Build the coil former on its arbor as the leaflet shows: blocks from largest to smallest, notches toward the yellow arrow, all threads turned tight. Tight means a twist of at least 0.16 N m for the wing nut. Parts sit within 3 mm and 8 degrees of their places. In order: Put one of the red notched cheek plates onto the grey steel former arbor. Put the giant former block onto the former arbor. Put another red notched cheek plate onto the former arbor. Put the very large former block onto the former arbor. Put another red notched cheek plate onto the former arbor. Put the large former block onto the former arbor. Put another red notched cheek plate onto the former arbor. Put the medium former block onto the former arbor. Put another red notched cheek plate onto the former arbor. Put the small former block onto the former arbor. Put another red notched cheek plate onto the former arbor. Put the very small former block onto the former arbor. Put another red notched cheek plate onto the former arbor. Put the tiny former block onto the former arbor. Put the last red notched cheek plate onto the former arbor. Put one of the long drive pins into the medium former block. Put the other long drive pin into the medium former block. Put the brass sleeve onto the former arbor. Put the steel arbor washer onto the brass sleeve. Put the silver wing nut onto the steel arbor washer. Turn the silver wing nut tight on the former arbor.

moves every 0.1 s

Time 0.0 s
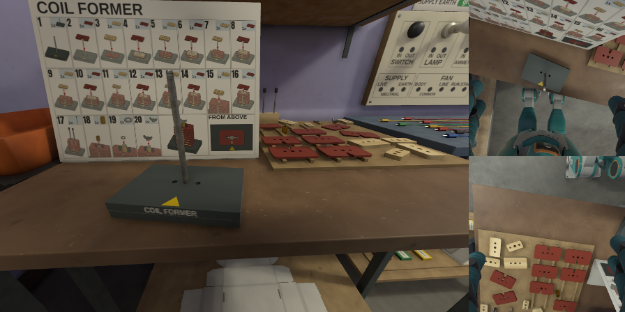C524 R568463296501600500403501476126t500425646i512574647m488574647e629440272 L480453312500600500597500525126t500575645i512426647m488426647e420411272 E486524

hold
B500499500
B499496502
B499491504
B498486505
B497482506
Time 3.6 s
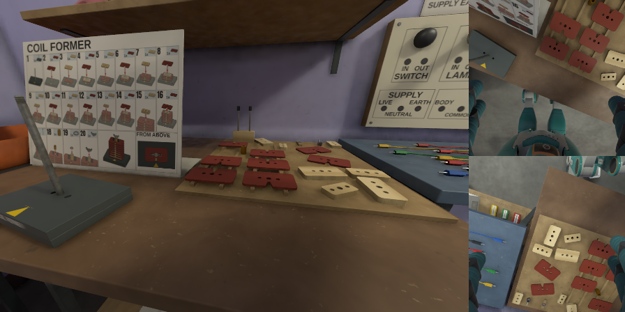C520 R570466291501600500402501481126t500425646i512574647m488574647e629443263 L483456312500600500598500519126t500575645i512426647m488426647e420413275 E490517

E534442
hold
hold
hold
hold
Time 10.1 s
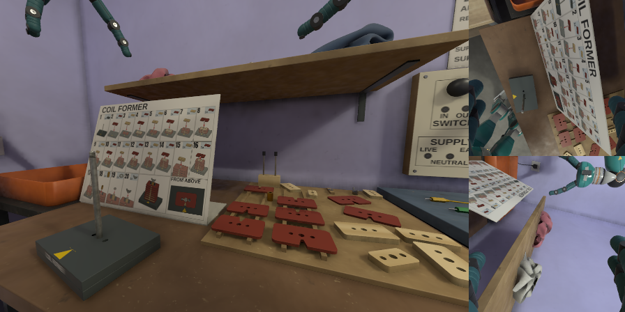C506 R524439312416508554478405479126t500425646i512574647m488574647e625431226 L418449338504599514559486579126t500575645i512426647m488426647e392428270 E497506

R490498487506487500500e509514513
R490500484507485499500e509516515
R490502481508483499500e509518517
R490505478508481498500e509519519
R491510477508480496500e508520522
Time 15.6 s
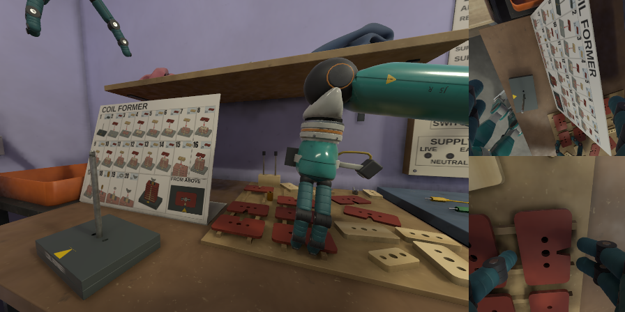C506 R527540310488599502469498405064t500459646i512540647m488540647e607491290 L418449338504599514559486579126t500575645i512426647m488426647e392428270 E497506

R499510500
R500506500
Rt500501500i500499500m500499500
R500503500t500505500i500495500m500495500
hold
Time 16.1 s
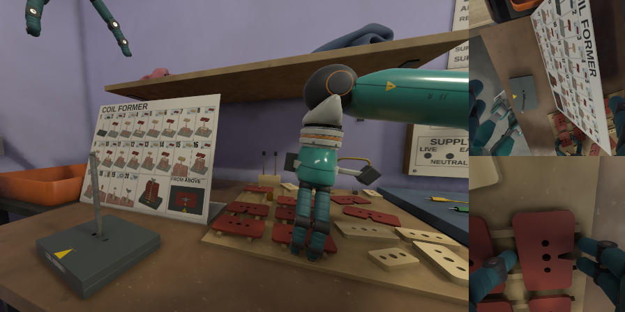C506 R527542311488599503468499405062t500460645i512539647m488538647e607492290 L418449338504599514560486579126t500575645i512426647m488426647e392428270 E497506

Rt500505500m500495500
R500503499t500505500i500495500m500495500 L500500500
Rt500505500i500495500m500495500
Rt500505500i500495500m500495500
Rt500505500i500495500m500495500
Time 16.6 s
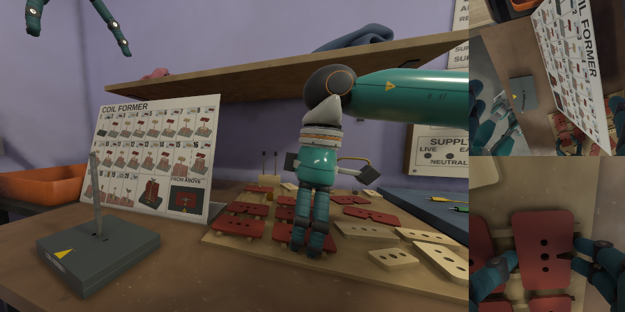C506 R527542311488599503468499405055t500462646i512536647m488532647e606492290 L418449338504599514559486579126t500575645i512426647m488426647e392428270 E497506

Rt500501500i500495500m500501500
Ri500495500m500501500
Ri500495500
Rt500501500i500495500
Ri500495500
Rt500501500i500495500
Rt500507499i500496499m500495499
Rt500516497i500489498m500488498
Rt500524494i500483496m500483496
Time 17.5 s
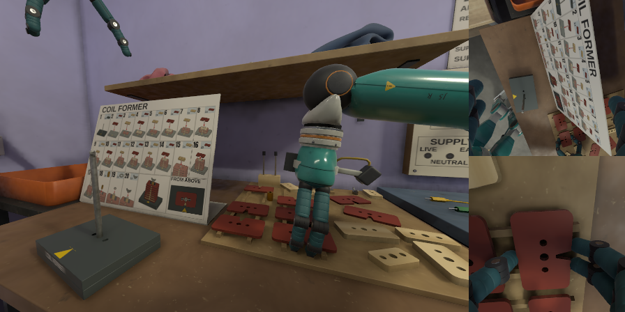C506 R527542311488599502468498405053t500462645i512532646m488532647e606492290 L418448338504599514559486579126t500575645i512426647m488426647e392428270 E497506

Rt500524494i500483496m500483496
Rt500524494i500481495m500481495
hold
hold
R500495499i500481496
R498487499
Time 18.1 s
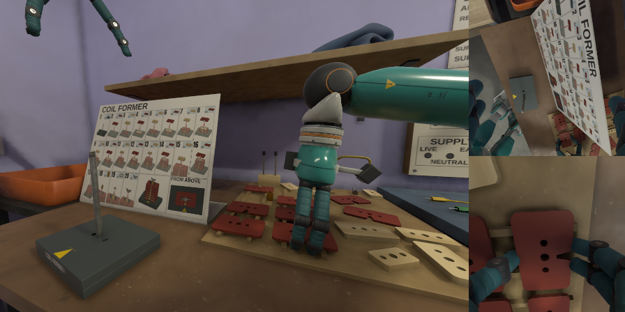C506 R527541310488599502468498405050t500464645i512531646m488531646e606492290 L418449338504599514559486579126t500575645i512426647m488426647e392428270 E497506

R489477499
R477472496499501500500
R465473494499502500500
R457476493500502500500
R453477492500503500500
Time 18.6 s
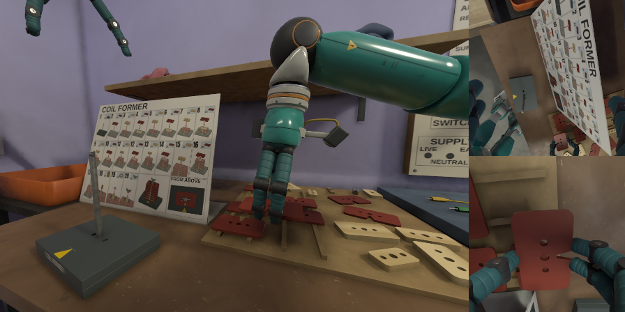C506 R510527308488599502466498406050t500464645i512531646m488531646e593488299 L418448338504599514560486579126t500575645i512426647m488426647e392428270 E497506

R453477492500503500500
R453477492500502500500e452483517
R453478492500502500500e455471514
R453477492500503501500e455471510
R454477492500503501500
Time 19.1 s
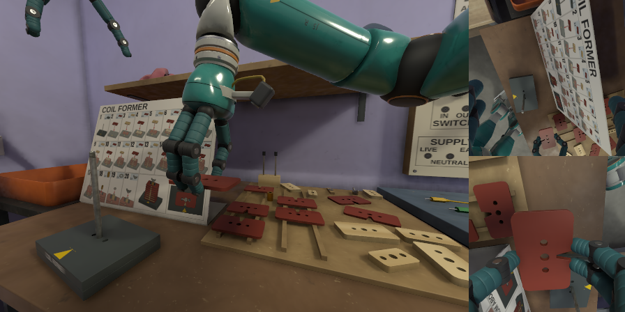C506 R485515304488599503461498408050t500464645i512531646m488531646e567477308 L418449338504599514559486579126t500575645i512426647m488426647e392428269 E497506

R454476491499502500500
R454478492499502500500
R453478492500503501500
R453479492500503501500
R454482492500502500500
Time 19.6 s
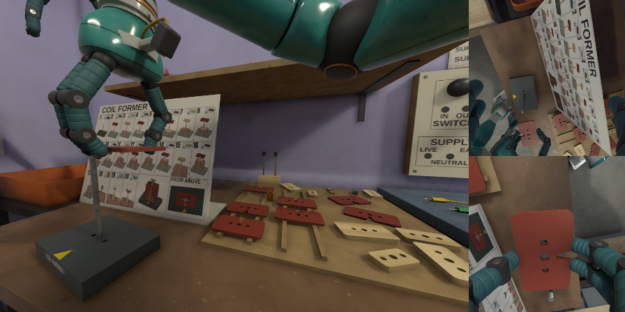C506 R459503299488599503456497410050t500464645i512531646m488531646e540467307 L418449338504599514560486579126t500575645i512426647m488426647e392428269 E497506

R457487492500502500500
R461492493
R465495494
R472498495
R480499496
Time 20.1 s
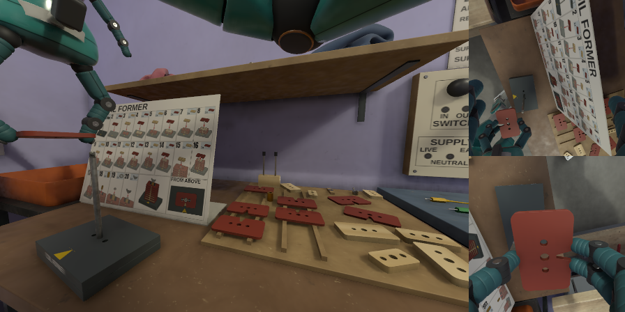C506 R441500296489599503455498411050t500464645i512531646m488531646e521462300 L418449338504599514559486579126t500575645i512426647m488426647e392428269 E497506

R490500499
hold
hold
hold
R504501507
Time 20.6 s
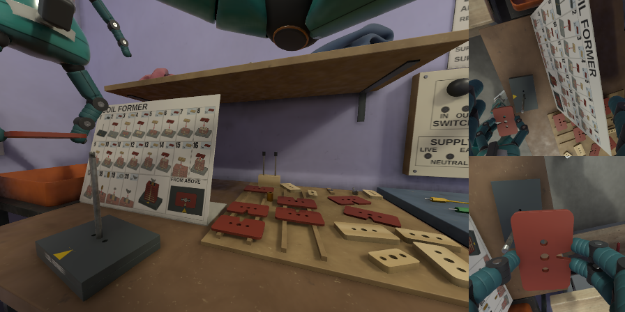C506 R439500296488599503455498411050t500464645i512531646m488531646e518461298 L418449338504599514560486579126t500575645i512426647m488426647e392428269 E497506

R508503515500500501500
R512504522499499501500
R513505524
R509508518
R503511508
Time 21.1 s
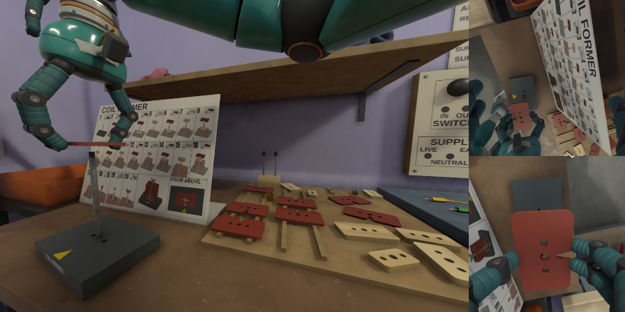C506 R445503306487599502456496410050t500464645i512531646m488531646e524464302 L418449338504599514559486579126t500575645i512426647m488426647e392428269 E497506

R501511502
R500509500
R500505500
hold
hold
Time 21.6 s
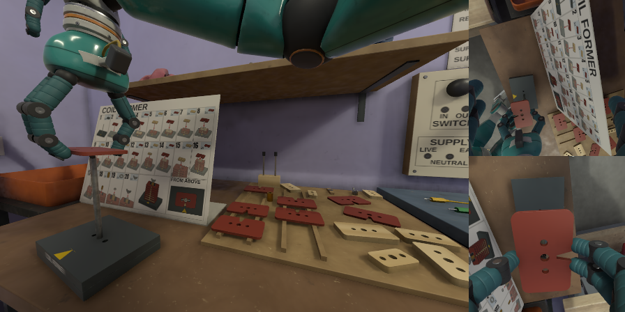C506 R445505307487599503456497410050t500464645i512531646m488531646e525465302 L418449338504599514559486579126t500575645i512426647m488426647e392428269 E497506

R500501501
R500499501499500499500
R499499503498500498500
R498500504498499498500
R498503504
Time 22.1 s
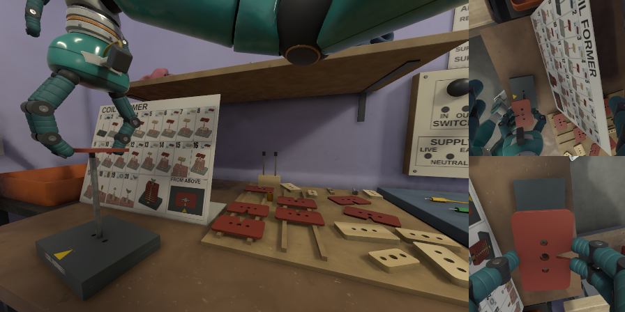C506 R444505308489599500456496410050t500464645i512531646m488531646e523465301 L418449338504599514559486579126t500575645i512426647m488426647e392428269 E497506

R499506502
R500506500
hold
hold
R501502500
R501499500501501500500
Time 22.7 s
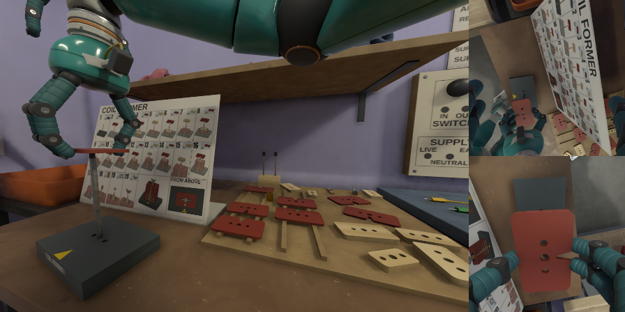C506 R444505308489599500457496410050t500464645i512531646m488531646e523465301 L418449338504599514560486579126t500575645i512426647m488426647e392428269 E497506

R501502500
R501506500
R501506500
hold
hold
R501502500
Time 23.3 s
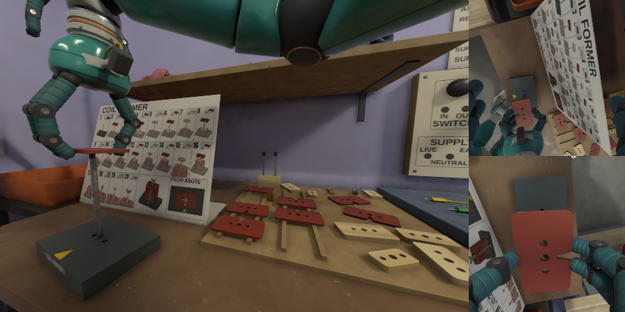C506 R444505308488599502456496410050t500464645i512531646m488531646e524465302 L418449338504599514560486579126t500575645i512426647m488426647e392428269 E497506

R501500500
R499500500
R499501500
R499504500
R499506500
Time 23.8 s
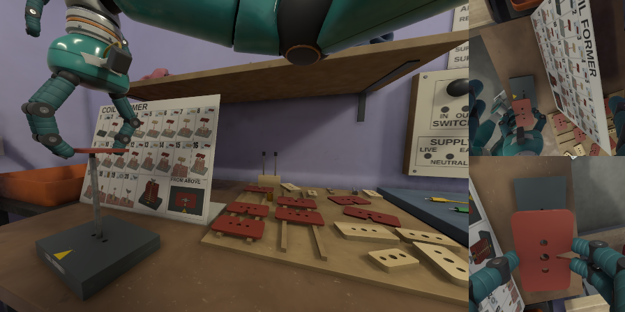C506 R444505308489599502456496410050t500464645i512531646m488531646e523465301 L418449338504599514559486579126t500575645i512426647m488426647e392428269 E497506

hold
hold
R499502500
R499500500
R499500499
R499501499
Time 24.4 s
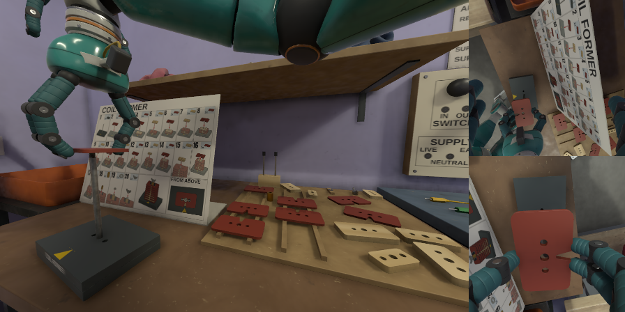C506 R444505308489599501456496410050t500464645i512531646m488531646e523464301 L418449338504599514559486579126t500575645i512426647m488426647e392428269 E497506

R500503499
R500505499501500501500
hold
R500501500500500500500
hold
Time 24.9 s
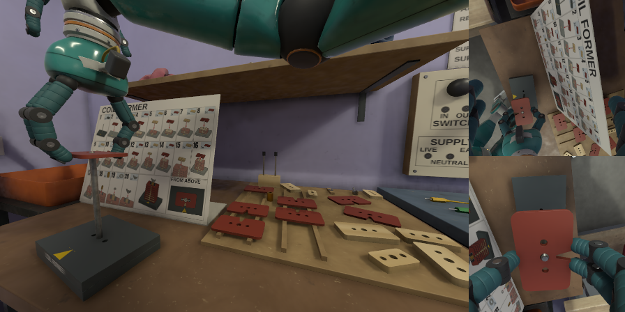C506 R444506308488599502456497410050t500464645i512531646m488531646e524465301 L418449338504599514559486579126t500575645i512426647m488426647e392428269 E497506

R500500500
hold
R500502500
R499504500
R499506500
R499505501
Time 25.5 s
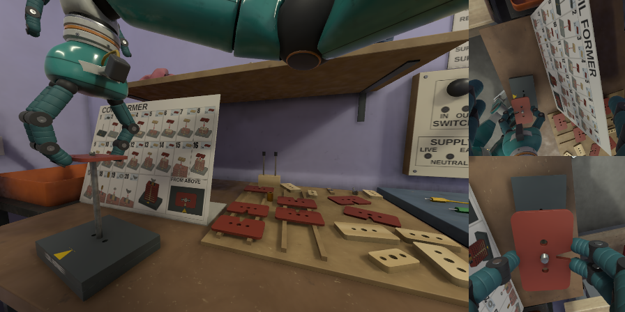C506 R444508308488599502456497410050t500464645i512531646m488531646e523466301 L418449338504599514560486579126t500575645i512426647m488426647e392428269 E497506

R500503500
R500501500
hold
hold
R500507500501500501500
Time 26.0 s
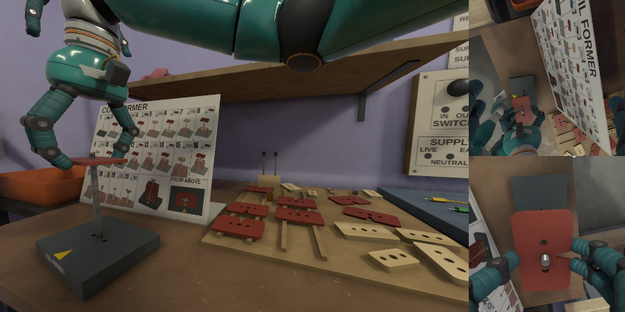C506 R444509308488599502456497410050t500464645i512531646m488531646e524467302 L418449338504599514559486579126t500575645i512426647m488426647e392428269 E497506

R500515500501500503500
R501522500502500504500
R501525500502500505500
R500527500502500505500
R500527500502500504500
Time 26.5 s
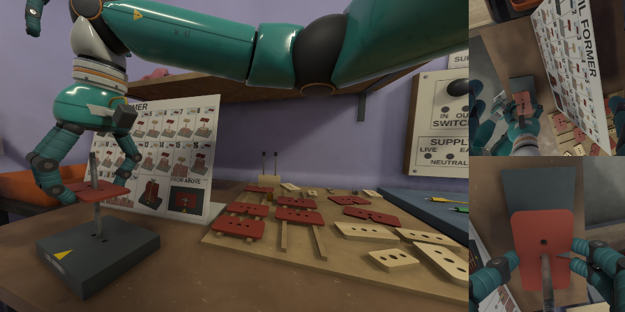C506 R444520308481598505457496410050t500464645i512531646m488531646e529475304 L418449338504599514559486579126t500575645i512426647m488426647e392428269 E497506

R500527500
R500528500
R499526500
R499523500
R499523500
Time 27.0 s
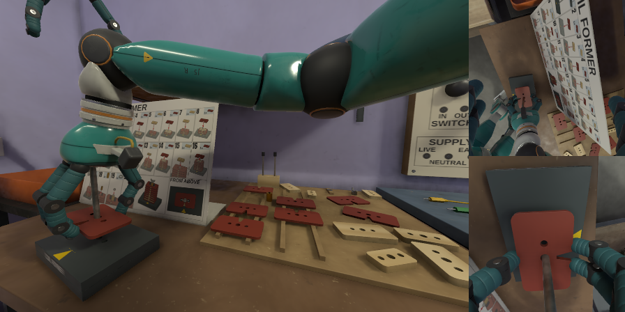C506 R444534308477597507457496410050t500464645i512531646m488531646e531482305 L418449338504599514560486579126t500575645i512426647m488426647e392428270 E497506

R498519501t500518496i500486497m500486497
R498509500500500497500t500506499i500495499m500495499
Rt500499500i500501500m500501500
Rt500498500i500502500m500502500
Rt500497500i500502500m500502500
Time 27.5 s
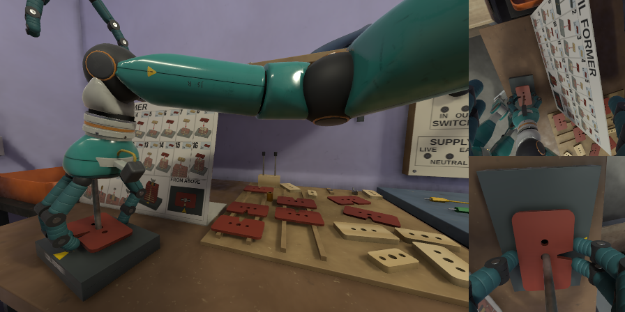C506 R444537308476597507457496410054t500462645i512534647m488533646e532485304 L418449338504599514559486579126t500575645i512426647m488426647e392428269 E497506

Rt500496500i500503500m500503500
Rt500494500i500508500m500508500
Rt500497500m500507500
Ri500505500
Rt500500501
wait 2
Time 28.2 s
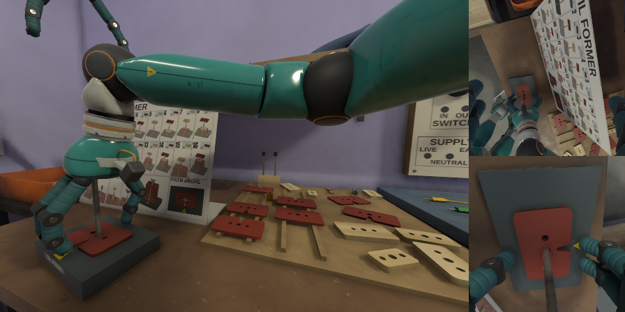C506 R444537308477597507457496410067t500457646i512541647m488541646e532485304 L418449338504599514560486579126t500575645i512426647m488426647e392428269 E497506

R501494498
R506487495
R521481489
R538481485t500504500i500496500m500496500
R549485489500499498500t500505500i500495500m500495500
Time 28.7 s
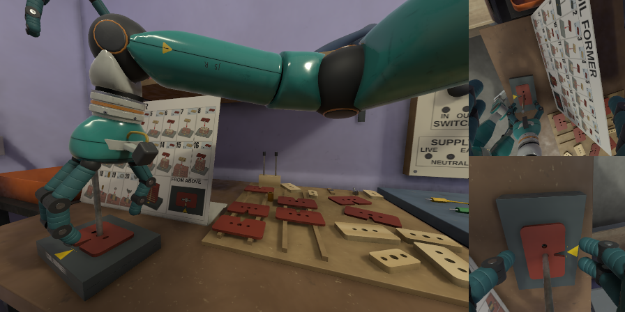C506 R451531304478597507457497410067t500457646i512541647m488541646e540482307 L418449338504599514559486579126t500575645i512426647m488426647e392428269 E497506

R554491495500497497500t500505500i500495500m500495500
R556497502499496496500t500503499i500498500
R556500506499495496500t500509498i500493499m500493499
R556501508499495496500t500503500i500498500m500498500
R556501508500495496500t500499500m500501500
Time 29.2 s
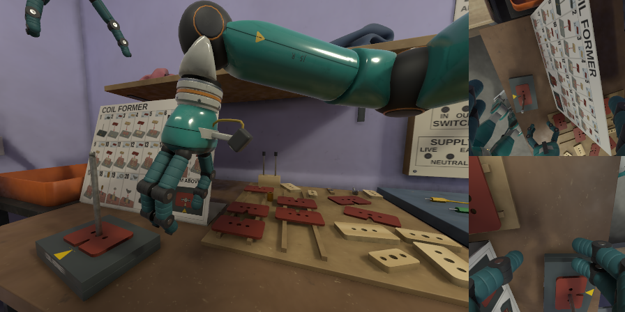C506 R483528304483598505463498407049t500467645i512534646m488533646e566481308 L418449338504599514559486579126t500575645i512426647m488426647e392428269 E497506

R555501508500496495500t500496501
R555501508499496495500i500501500
R555501508499495496500i500501500
R555501508499495496500
R555501508500495496500
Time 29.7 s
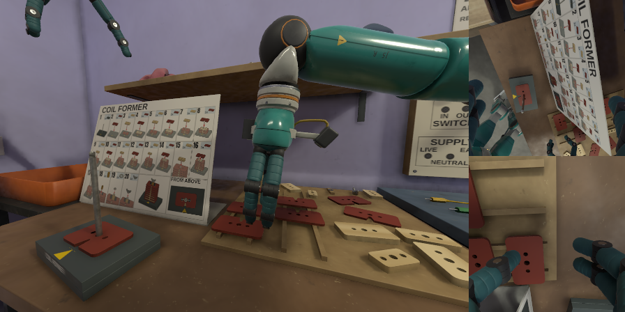C506 R513529308490599503471500404055t500463646i512535647m488536646e593479300 L418449338504599514559486579126t500575645i512426647m488426647e392428269 E497506

R555501508500495496500
R555501507499496496500
R555501508499496497500
R555501508499495497500e535485468
R554502508499495496500e530484469
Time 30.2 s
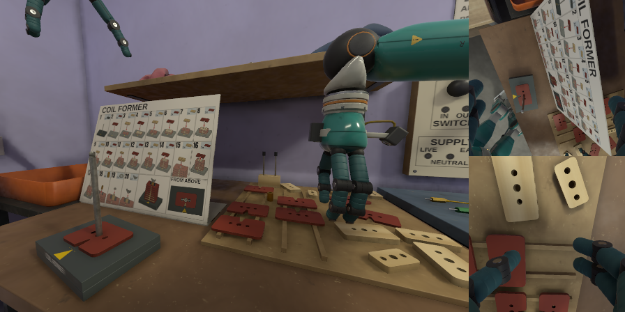C506 R543529312496600501480500402055t500463646i512535647m488536646e615474284 L418449338504599514559486579126t500575645i512426647m488426647e392428269 E497506

R551506508499496496500
R546511507
R533513505500499499500
R520512503
R509507502
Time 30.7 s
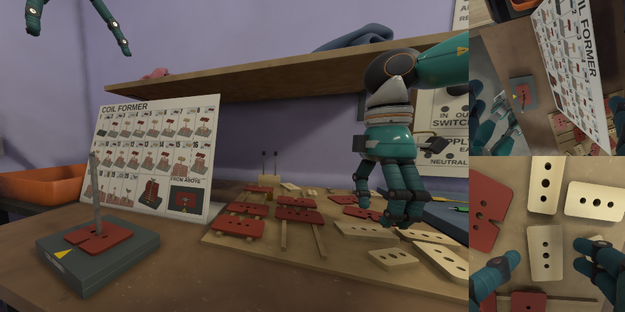C506 R564534315499600500484499401055t500463646i512535647m488536646e625470272 L418448338504599514560486579126t500575645i512426647m488426647e392428270 E497506

hold
R500500500
hold
R500501500
R500506500
R501512500
R501515501
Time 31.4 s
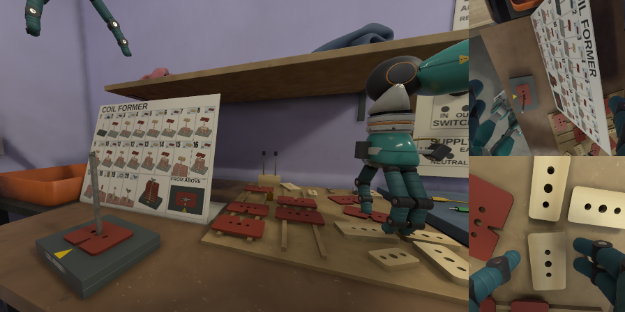C506 R565537315500600500484500401055t500463646i512535647m488536646e625471271 L418449338504599514559486579126t500575645i512426647m488426647e392428270 E497506

R501515501500501500500
R500513500
R500510500
hold
hold
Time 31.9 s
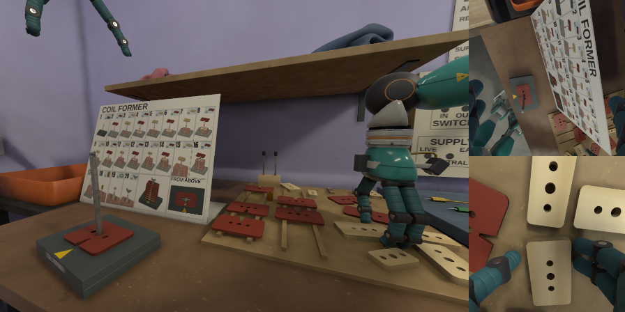C506 R565542316500600500483500401055t500464645i512535646m488536646e625473272 L418448338504599514559486579126t500575645i512426647m488426647e392428270 E497506

R500504500t500505500i500495500m500495500
hold
hold
R500504499t500505500m500495500
Rt500505500i500495500
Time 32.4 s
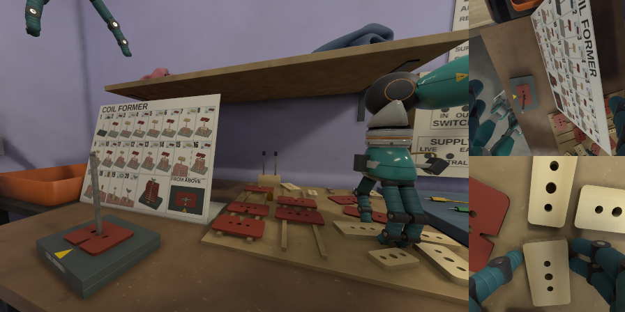C506 R565542316500600500483500401049t500466646i512533646m488530646e625473272 L418449338504599514559486579126t500575645i512426647m488426647e392428270 E497506

Rt500505500m500495500
Rt500505500m500496500
Rt500501500i500495500m500501500
Rm500501500
Ri500495500
Rt500501500
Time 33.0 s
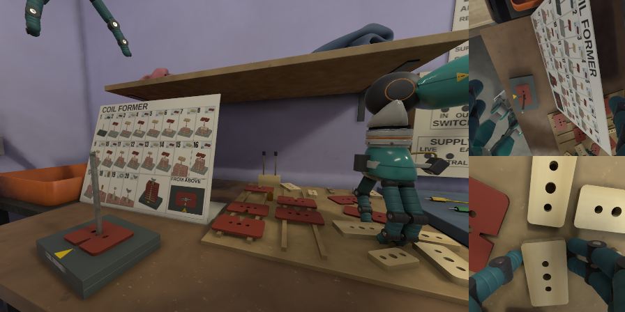C506 R565542316500600500483500401046t500466646i512529646m488529646e625473272 L418449338504599514559486579126t500575645i512426647m488426647e392428270 E497506

Ri500495500
Rt500501500
Ri500495500
hold
Rt500501500
Rt500504500i500498500m500498500
Rt500513497i500491498m500491498
Rt500522494i500485496m500485496
Rt500524493i500482495m500483495
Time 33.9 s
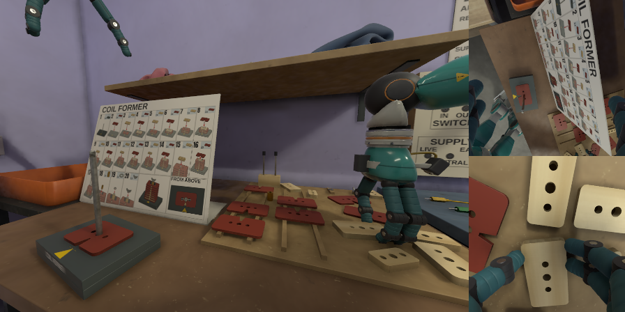C506 R565542316500600500483500401041t500469645i512526646m488527646e625473272 L418448338504599514559486579126t500575645i512426647m488426647e392428270 E497506

Ri500481495m500483495
hold
Rm500483495
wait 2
R500496500
R497488499
R484482498500501500500
R469483497500502500500
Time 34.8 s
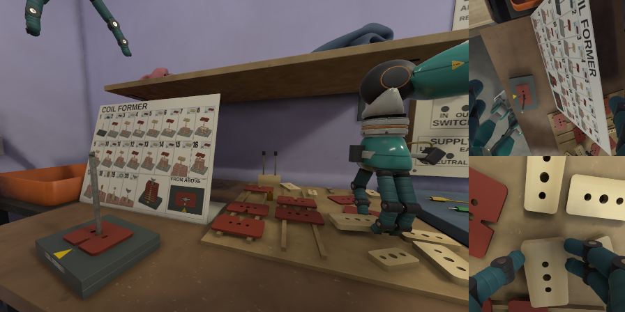C506 R561537315500600500482500402040t500469645i512525646m488526646e624473273 L418448338504599514560486579126t500575645i512426647m488426647e392428270 E497506

R456490496500503500500e478508529
R449497495500504500500e469512535
R446500495499504500500e463514537
R445499495499504500500
R446495495500504500500
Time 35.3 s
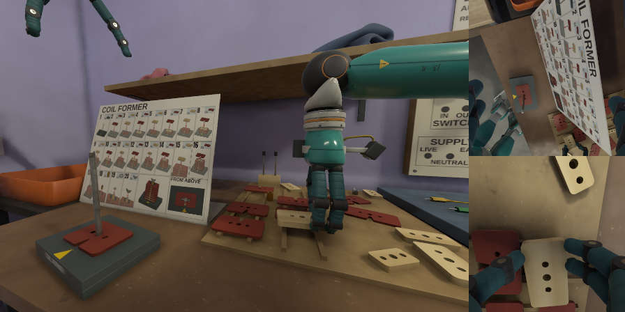C506 R532535313500600499475499403040t500469645i512525646m488526646e607479291 L418449338504599514559486579126t500575645i512426647m488426647e392428269 E497506

R447491495500504500500
R447488495500504500500
R448484495500504501500
R450479495500504501500
R452474495500504500500
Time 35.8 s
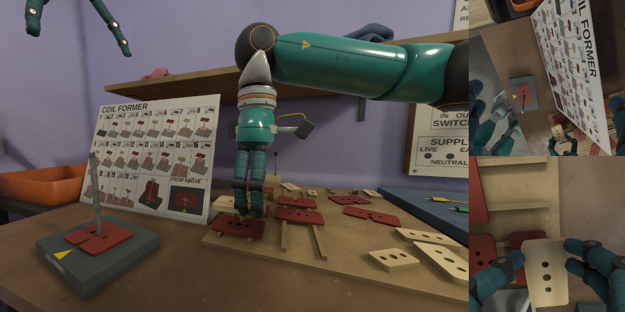C506 R504526310500600500467500405040t500469645i512525646m488526646e581480305 L418449338504599514560486579126t500575645i512426647m488426647e392428269 E497506

R454471495500504500500
R456469496500504501500e455473508
R456467496500504501500e458465504
R457465496500504500500e457468500
R457465495500504500500e455471496
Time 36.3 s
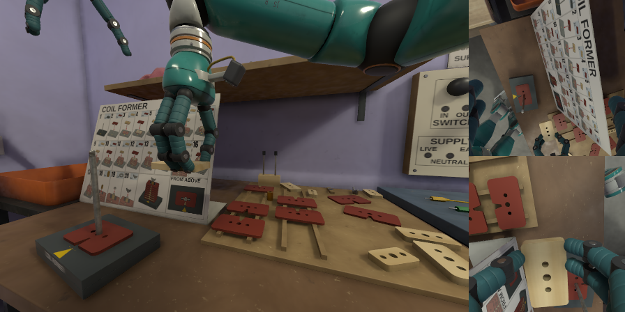C506 R480508308500600500460500408040t500469645i512525646m488526646e556465309 L418448338504599514560486579126t500575645i512426647m488426647e392428270 E497506

R457468495500504501500e458469493
R456474495500504501500e457472490
R456481496500503500500e456481488 Le501500500
R457486496
R463496496
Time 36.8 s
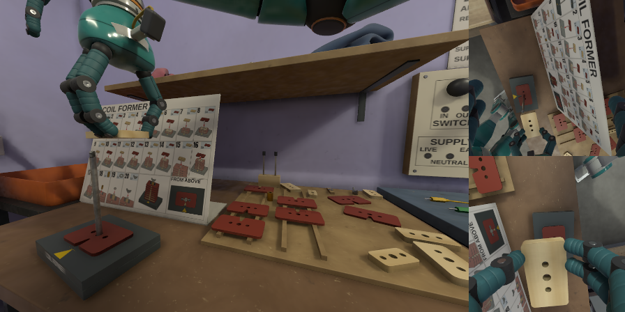C506 R459498306500600500455500411040t500469645i512525646m488526646e533453303 L418449338504599514559486579126t500575645i512426647m488426647e392428269 E497506

R471499497500500501500
R480503498
R489502499
hold
hold
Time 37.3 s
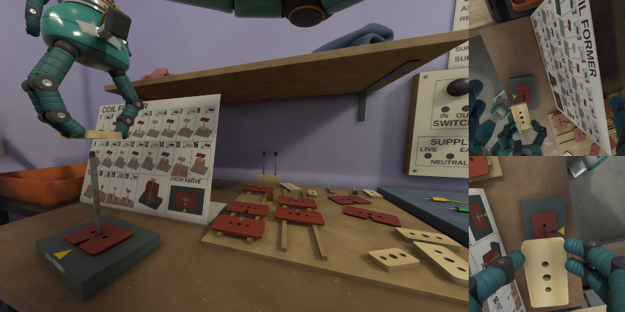C506 R449498305500600500455500411040t500469645i512525646m488526646e523453299 L418449338504599514560486579126t500575645i512426647m488426647e392428269 E497506

hold
R500506500499503501500
R500511499499505501500
R500512500
R500511500
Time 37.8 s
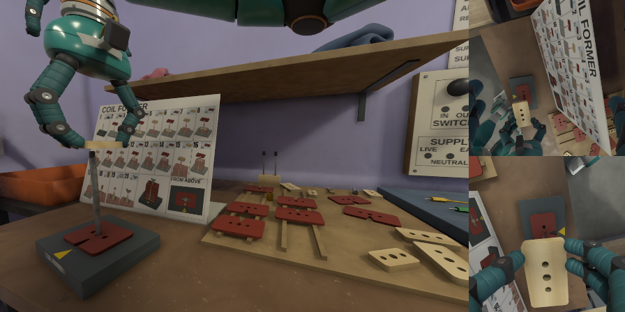C506 R449502305499600499451499413040t500469645i512525646m488526646e524455300 L418449338504599514560486579126t500575645i512426647m488426647e392428269 E497506

R500511500
R500510500
R500510500
R499510500
R499505500
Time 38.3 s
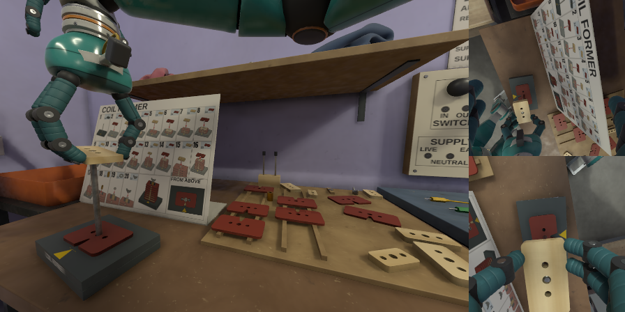C506 R450506305499600499452499412040t500468645i512525647m488526646e525458301 L418449338504599514559486579126t500575645i512426647m488426647e392428269 E497506

hold
hold
hold
R498500501497500496500
R498498501495500492500
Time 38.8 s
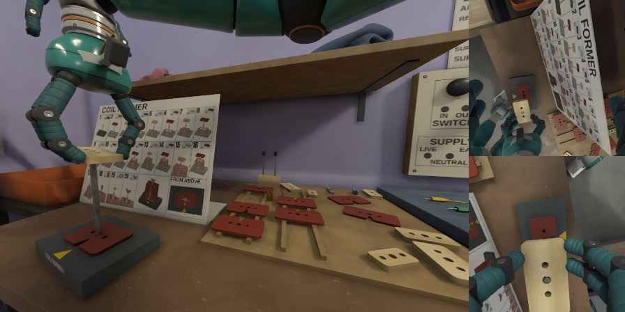C506 R449506305502600497451498413040t500468645i512525647m488526646e523458300 L418449338504599514560486579126t500575645i512426647m488426647e392428269 E497506

R497498500495499489500
R497498500495499490500
R498499500497500494500i500481494m500484496e484494489
R499500500499500498500
R499500500
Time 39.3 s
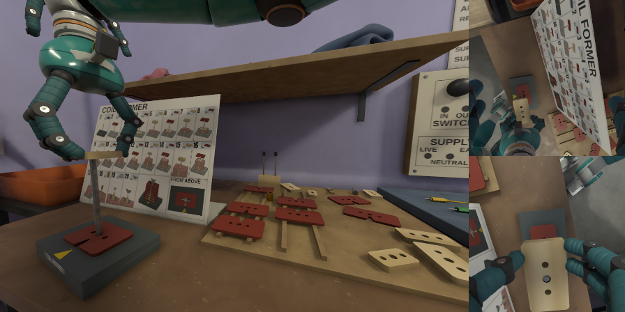C506 R449505305514599491451499413040t500468645i512525647m488526646e514456295 L418449338504599514560486579126t500575645i512426647m488426647e392428269 E497506

hold
R499501499
R500501499
hold
R500501500
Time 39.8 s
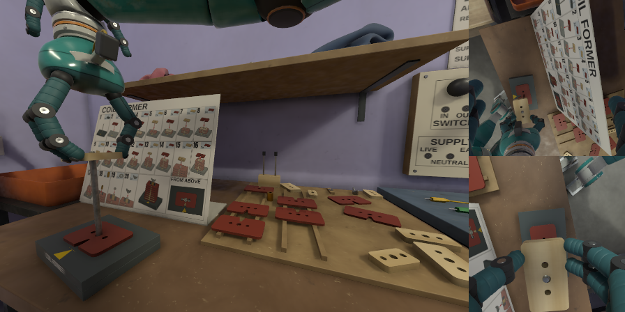C506 R449506305513599492451499413040t500468645i512525647m488526646e514456295 L418449338504599514559486579126t500575645i512426647m488426647e392428269 E497506

R500503500
R499504500
R499503500
hold
hold
hold
